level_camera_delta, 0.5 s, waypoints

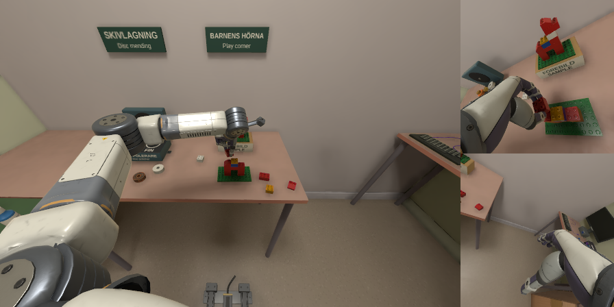R 488 230 86, 0 100 0, 40 0 92, 96, tips 15 -12 123, 21 106 124, 4 106 125, -13 107 122, -28 104 102. L -5 419 533, 0 100 0, 36 0 -93, 25, tips 15 -26 124, 24 -66 125, 7 -66 125, -10 -42 56, -22 -42 51. Base. Head 23 39. Camera 553, 0 63 78, 100 0 0

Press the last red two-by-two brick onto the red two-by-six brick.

R500500500 L557513489500538499485t505461482i497522492m498521491r500500500l500500500 B500500500
